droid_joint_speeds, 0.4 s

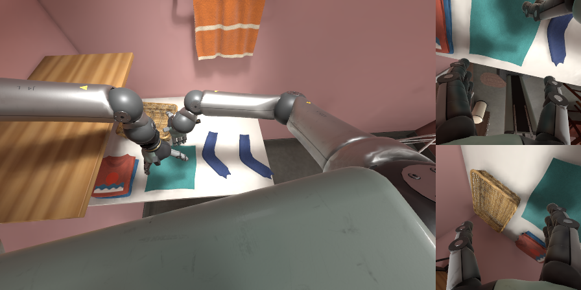R joints 62 16 -81 97 -56 -51 -48, 567 89 201, 53 29 -80, -81 -13 -58, 126, tips 0 -75 145, 23 74 147, 0 74 147, -23 74 147. L joints 100 31 -114 126 -70 -4 -87, 391 128 229, 0 0 -100, 0 -100 0, 126, tips 0 76 145, 23 -74 147, 0 -74 147, -23 -74 147. Torso joints 886. Base. Camera 119 -14 794, 47 -11 -88, -24 -97 0

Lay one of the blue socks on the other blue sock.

[0.54, -0.06, -0.67, 0.02, -0.16, 0.87, 0.73, 0.00, 0.000, 0.000, 0.000, 0.000, 0.000, 0.000, 0.000, 0.000, 0.000, 0.000, 0.000, 0.000, 0.00, 0.00, 0.00, 0.00, 0.00, 0.00, 0.00, 0.00, 0.000, 0.000, 0.000, 0.000, 0.000, 0.000, 0.000, 0.000, 0.000, 0.000, 0.000, 0.000, -0.001, 0.000, 0.000, 0.000]
